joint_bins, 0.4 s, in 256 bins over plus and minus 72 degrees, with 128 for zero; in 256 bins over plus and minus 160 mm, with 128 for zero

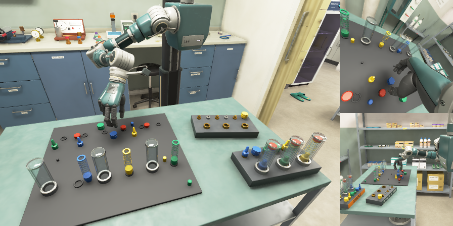R joints -31 55 35 123 34 -79 51, 384 -476 88, 3 -3 -100, 76 -65 4, 47, tips 15 15 125, 23 77 126, 7 77 125, -10 40 66, -21 39 59. Torso joints 735. Base. Camera 952 -562 501, -72 39 -57, 45 89 4

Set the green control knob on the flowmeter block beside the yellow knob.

113 111 147 125 128 136 115 125 128 128 128 128 128 128 128 128 128 128 128 128 128 128 128 128 128 128 128
